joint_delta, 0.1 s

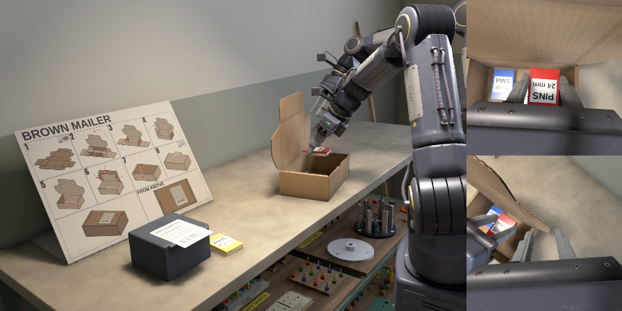R joints -21 14 -26 90 18 55 -63, 530 -197 1033, 40 43 -81, 74 -67 0, 36. L joints -67 44 -27 90 -33 47 74, 486 -86 952, 56 10 -82, 17 -99 -1, 49. Torso joints 422. Base. Camera -99 1005 1297, 61 -74 -28, -78 -62 -5

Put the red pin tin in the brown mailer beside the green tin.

R500500500500500500500500 L502517503477506506505494 B500500500
